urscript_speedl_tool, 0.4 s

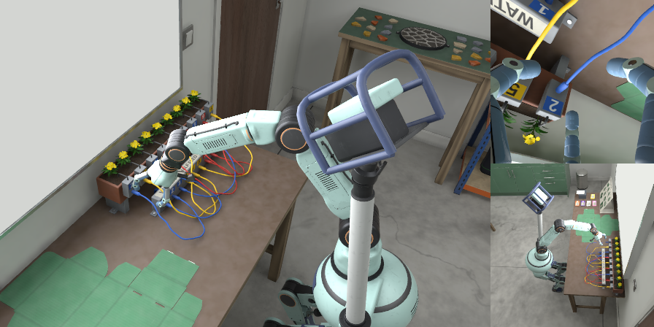R -220 1075 1075, -38 91 16, -40 -1 -92, 81, tips 0 -46 144, 43 25 145, -43 24 146. Base. Camera 1228, 5 65 75, 100 -8 0

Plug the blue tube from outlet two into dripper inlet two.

speedl(in_tool([0.079, -0.146, -0.200, 0.01, -0.03, 0.55]), a=5)
rq_move(16)
set_thumb([0.000, -0.030, 0.001])
set_index([0.027, 0.018, 0.001])
set_middle([-0.018, 0.011, 0.000])
set_base([0.000, 0.000, 0.000])
